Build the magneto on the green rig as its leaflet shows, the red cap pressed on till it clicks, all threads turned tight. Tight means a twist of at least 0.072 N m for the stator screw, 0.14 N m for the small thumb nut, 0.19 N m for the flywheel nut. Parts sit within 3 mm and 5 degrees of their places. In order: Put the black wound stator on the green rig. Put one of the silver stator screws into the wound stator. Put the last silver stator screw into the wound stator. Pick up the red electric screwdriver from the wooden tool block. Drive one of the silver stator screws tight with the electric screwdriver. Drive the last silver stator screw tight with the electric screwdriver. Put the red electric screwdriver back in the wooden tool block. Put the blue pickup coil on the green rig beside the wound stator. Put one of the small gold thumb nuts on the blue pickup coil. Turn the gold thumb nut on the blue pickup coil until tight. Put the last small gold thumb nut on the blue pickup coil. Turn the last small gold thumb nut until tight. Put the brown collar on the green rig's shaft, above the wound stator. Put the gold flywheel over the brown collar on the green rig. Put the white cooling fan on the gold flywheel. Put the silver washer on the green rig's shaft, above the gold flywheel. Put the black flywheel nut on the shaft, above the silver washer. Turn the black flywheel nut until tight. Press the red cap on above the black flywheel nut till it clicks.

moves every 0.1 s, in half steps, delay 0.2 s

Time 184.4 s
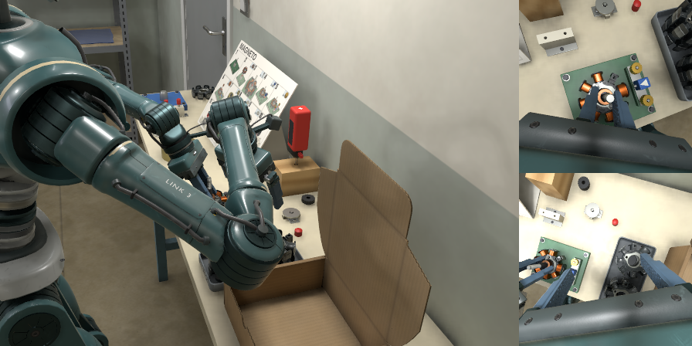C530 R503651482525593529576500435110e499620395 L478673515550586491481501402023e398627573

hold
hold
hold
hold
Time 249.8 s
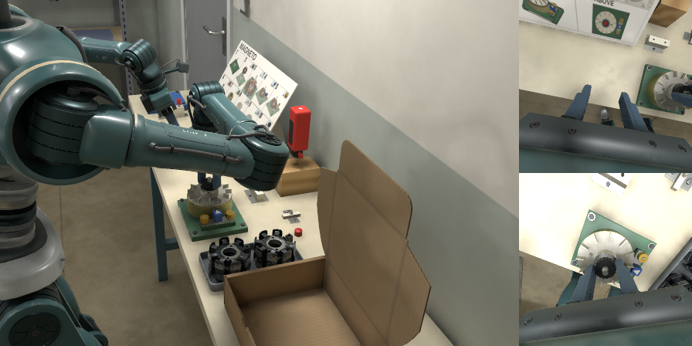C530 R476664515501600502581500442033e503611444 L454650555535593513533500406047e371608589

hold
hold
R503502501498514501500
R503502501498526501500
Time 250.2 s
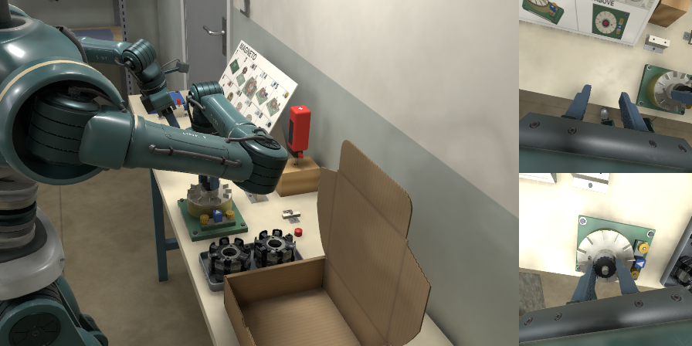C530 R475664514501600502567501426033e502612444 L454650555535593512533500406047e371608589

R503502501500520500500
R502502499500508500500
hold
hold
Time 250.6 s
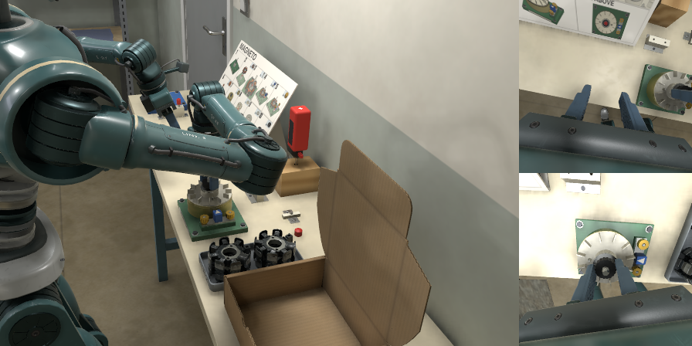C530 R476664515500600501558500419032e502613444 L454650555535593512533500406047e371608589

R502502499500518500500
R502502499500534500500
R502502499500540500500
R503502501500538500500
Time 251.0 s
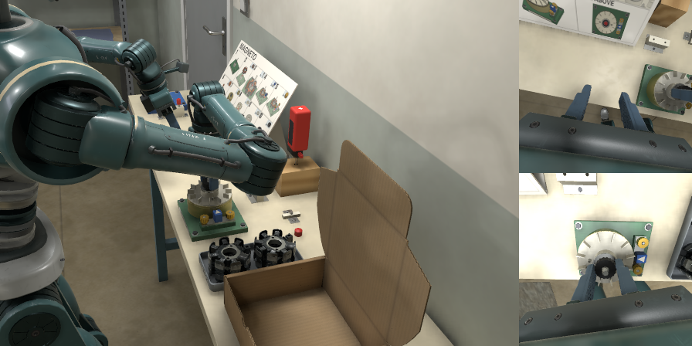C530 R476664515500600501552501414033e502613444 L454650555535593513533500406047e371608589

R502500499500526500500
hold
hold
R502500499500502500510
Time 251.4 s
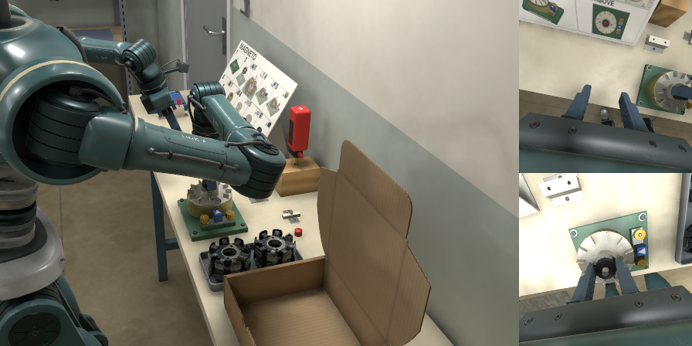C530 R476664515500600501533501406033e501614444 L454650555535593512533500406047e371608589

R502500499500502500506
R500500500
hold
R498496501
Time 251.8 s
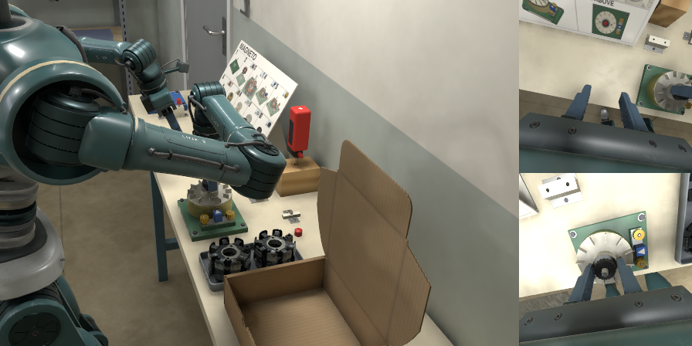C530 R476664514500600501532501405039e502614444 L454650555535593513533500406047e371608589

R500480500
R504462500500498500491
R530460500503488492500
R561472500507478486500
R590494491508474483500
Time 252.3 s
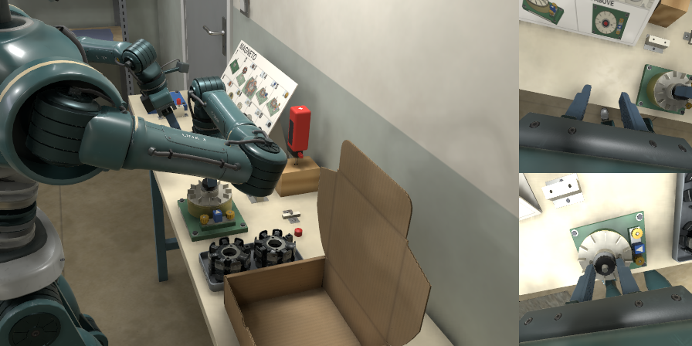C530 R476660515500600501532501405031e502613444 L454650555535593513533500406047e371608589

R609514481508472483500
R617530468509472485500
R613542459511472484500
R603548455511472484500
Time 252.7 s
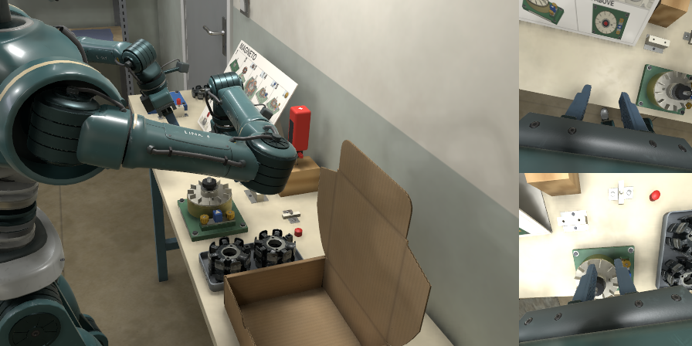C530 R494658513511599507549501413030e506608436 L454650555535593512533500406047e371608589

R593546453509472485500
R578540455508476488500
R560534457509480490500
R537528460508486492500
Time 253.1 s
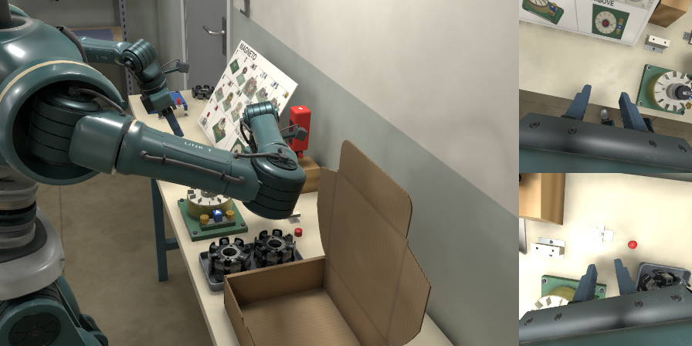C530 R516668503519597517566500425030e508609419 L454650555535593512533500406047e371608589

R522520464505490496500
R509510481503494497500
R502504495
hold
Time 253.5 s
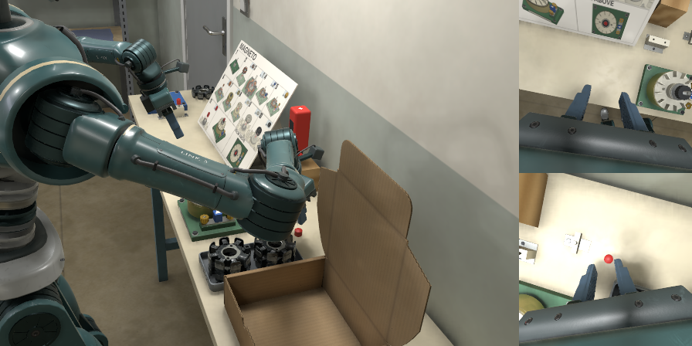C530 R526674495522594525574500433030e506610407 L454650555535593512533500406047e371608589

R500500500
R503504501
R506522508
R508544514
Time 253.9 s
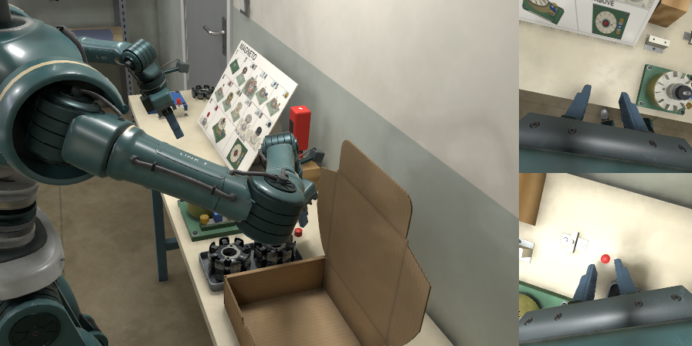C530 R526674494523594525575500434030e506610406 L454650555535593513533500406047e371608589

R510546513501500502500
R508536508
R503520503
hold
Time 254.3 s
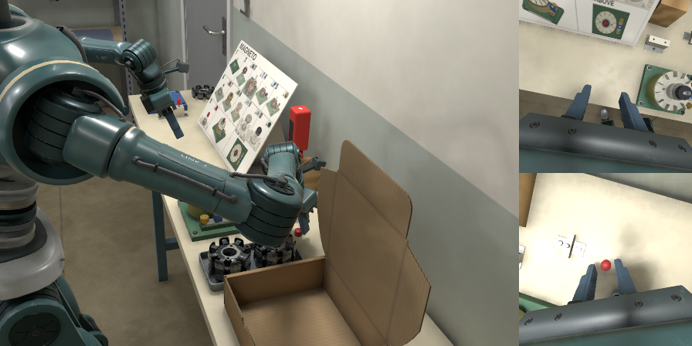C530 R528681496522594525575500434030e506613410 L454650555535593513533500406047e371608589

hold
R498500501500500500478
hold
hold
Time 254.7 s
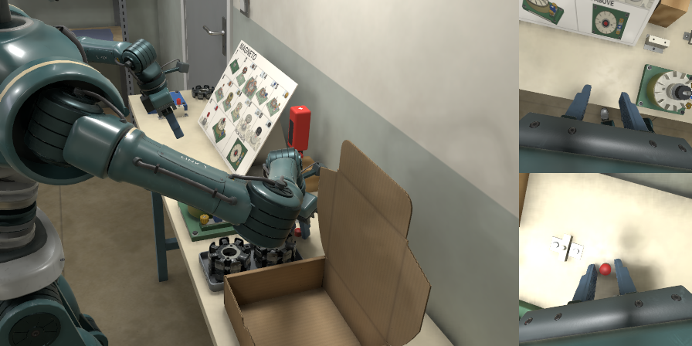C530 R528684497522594526575501434030e505614410 L454650555535593513533500406047e371608589

hold
hold
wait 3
R501482502
R496462506
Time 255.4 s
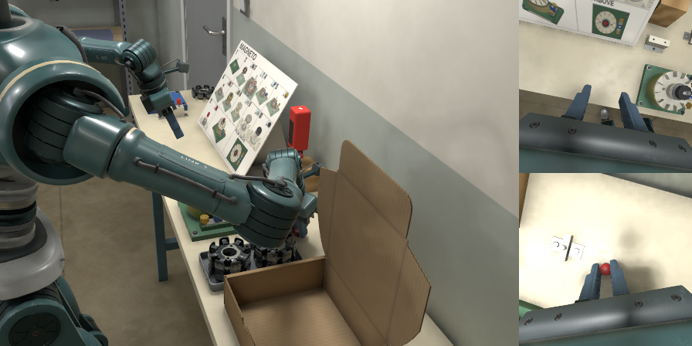C530 R528684497522594526575501434017e505614410 L454650555535593513533500406047e371608589

R481448521
R460444537500498500500
R433442547e509482535
R413440547
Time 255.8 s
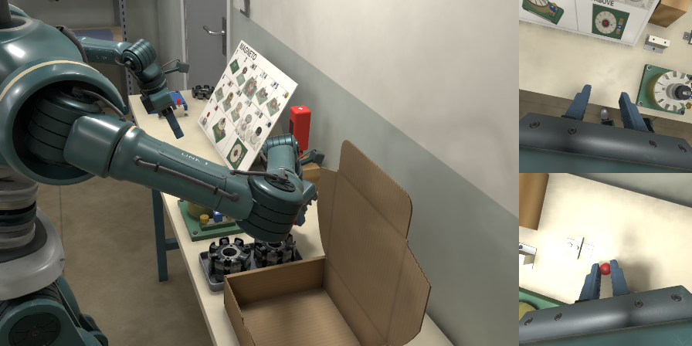C530 R525676500522594526575501434017e506612411 L454650555535593513533500406047e371608589

R397440539
R389442531
R388446527500500500500
R391452526
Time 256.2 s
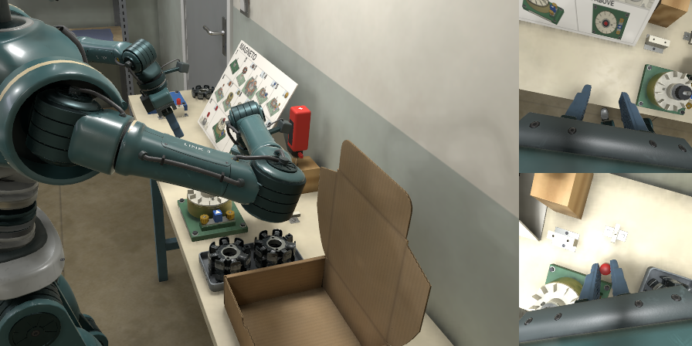C530 R506663509522594526575500434017e508609419 L454650555535593513533500406047e371607589

R403466523
R417484521
R439506516499500498500
R460518509
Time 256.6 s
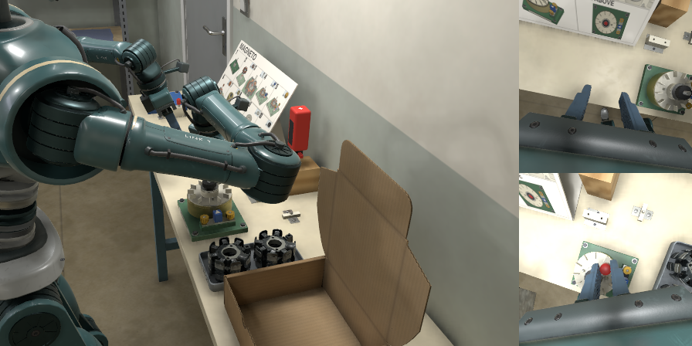C530 R484654514522594526575500434017e507609432 L454650555535593513533500406047e371608589

R481516502
R496506500
hold
hold
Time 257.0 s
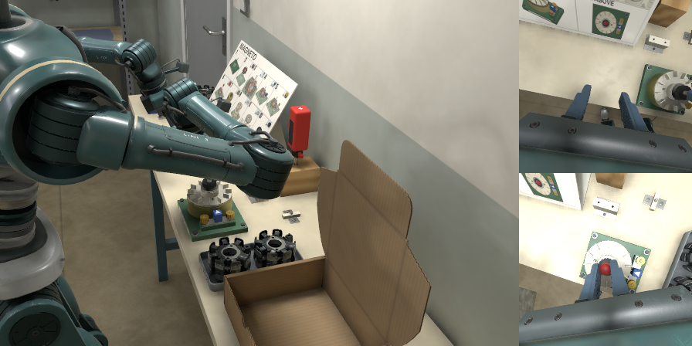C530 R476656515523594526575500434017e504611438 L454650555535593513533500406047e371608589

R500500500501500502500
R501502497
R501504497499500503500
R500506500
R500508500
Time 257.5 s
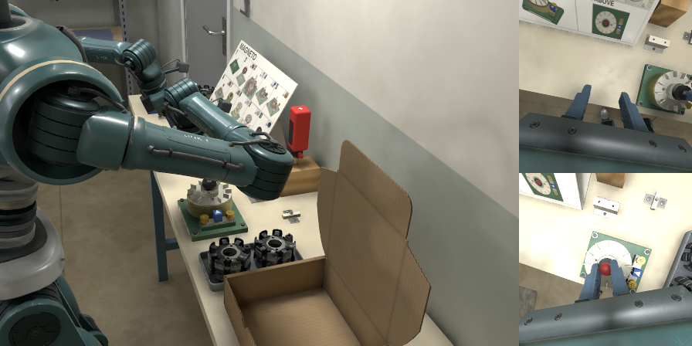C530 R476656515522594526575501434017e504611438 L454650555535593512533500406047e371608589

R500512500
R500512500
R500510500
R500512500500500500500
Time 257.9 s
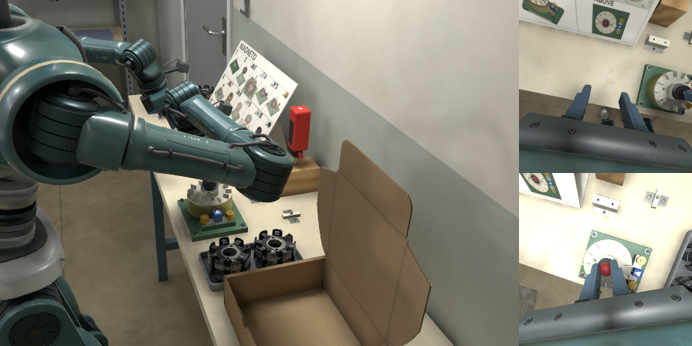C530 R476658515522594526575501434017e504612437 L454650555535593513533500406047e371608589

R502514499
R502506499
R502506499
R502508499
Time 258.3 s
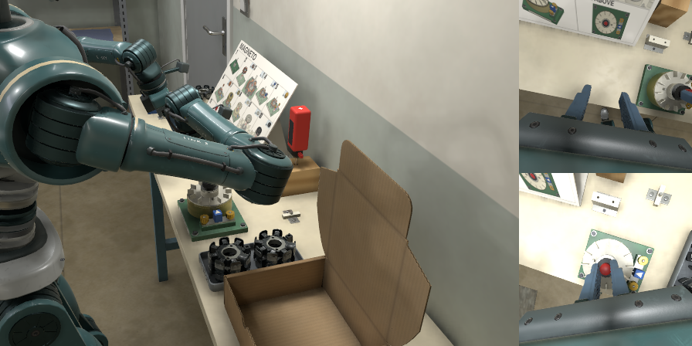C530 R476660515521594526575501434017e504613437 L454650555535593512533500406047e371608589

R502510499
R502514499
R502516499
R503516501
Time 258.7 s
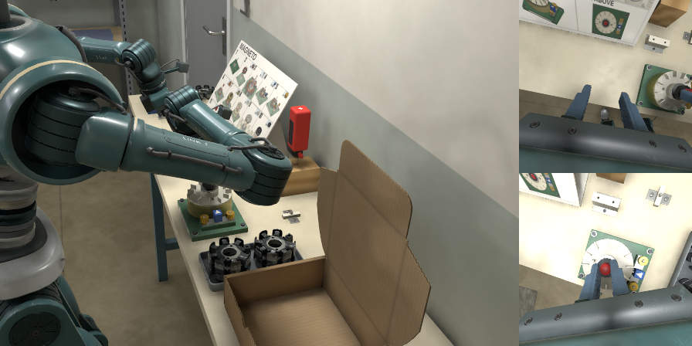C530 R476660515522594527575501434017e504613437 L453650555535593513533500406047e371607589

R503518501
R503520501
R502522499
R502522499
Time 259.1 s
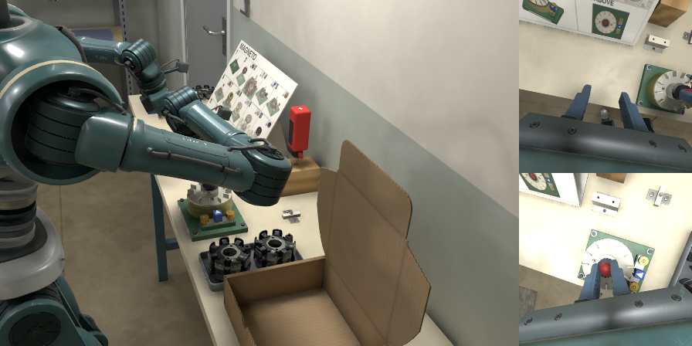C530 R476661515522594527575501434018e504614437 L453650555535593513533500406047e371607589

R503502501
hold
hold
hold
